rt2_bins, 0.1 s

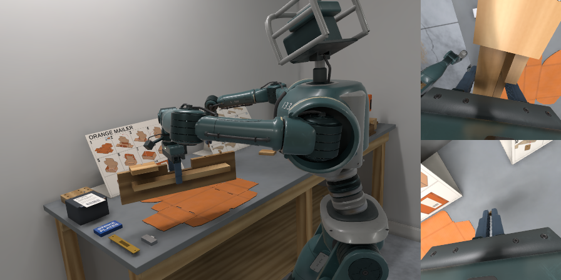R 509 -593 150, 21 -27 -94, -77 -64 1, 6. L 498 -27 177, 0 0 -100, 57 -82 -1, 58. Base. Camera 115 1058 590, 22 -94 -25, -98 -21 -8

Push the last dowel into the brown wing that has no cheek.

0 128 128 128 128 128 128 254 128 128 128 128 128 128 214 128 125 126
